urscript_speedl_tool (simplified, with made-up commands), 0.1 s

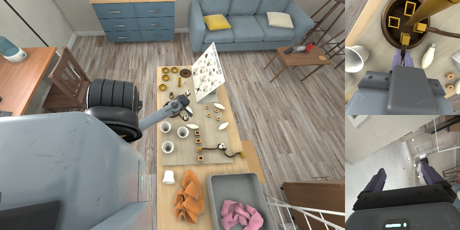R 453 242 -419, 98 -18 3, 16 95 26, 94. L 40 869 460, -11 98 17, 80 -2 60, 11. Base. Head 85 63. Camera 1757, 0 89 45, 100 0 0

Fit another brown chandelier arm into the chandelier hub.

right: speedl(in_tool([0.000, 0.000, 0.000, 0.00, 0.00, 0.00]), a=5)
right: rq_move(0)
left: speedl(in_tool([-0.006, -0.001, 0.021, 0.00, 0.00, 0.00]), a=5)
left: rq_move(254)
set_base([0.000, 0.000, 0.00])
set_head([0.00, 0.00])
